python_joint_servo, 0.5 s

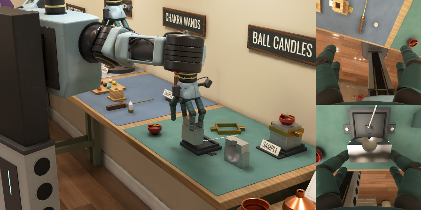R joints 55 100 -67 142 -96 78 -31, 296 -328 105, 0 0 -100, -27 -96 0, 65, tips 19 -38 131, 19 43 131, -19 52 131, -19 -52 131. L joints 112 40 -86 113 -68 100 -15, 385 109 295, 0 0 -100, 0 -100 0, 112, tips 19 66 131, 19 -66 131, -19 -66 131, -19 66 131. Torso joints 704. Camera -776 -1222 643, 68 65 -33, 69 -73 -1
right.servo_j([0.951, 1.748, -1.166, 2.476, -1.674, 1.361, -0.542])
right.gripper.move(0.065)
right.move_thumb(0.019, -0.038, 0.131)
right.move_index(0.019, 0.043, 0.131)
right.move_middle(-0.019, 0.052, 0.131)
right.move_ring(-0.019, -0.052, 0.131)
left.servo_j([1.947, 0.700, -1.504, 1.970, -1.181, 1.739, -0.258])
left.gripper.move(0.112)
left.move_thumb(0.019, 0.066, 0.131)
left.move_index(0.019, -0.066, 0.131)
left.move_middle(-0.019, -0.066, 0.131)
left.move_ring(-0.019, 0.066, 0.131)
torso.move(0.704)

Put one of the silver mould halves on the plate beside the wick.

right.servo_j([0.948, 1.733, -1.165, 2.458, -1.694, 1.352, -0.542])
right.gripper.move(0.050)
right.move_thumb(0.019, -0.028, 0.130)
right.move_index(0.019, 0.026, 0.130)
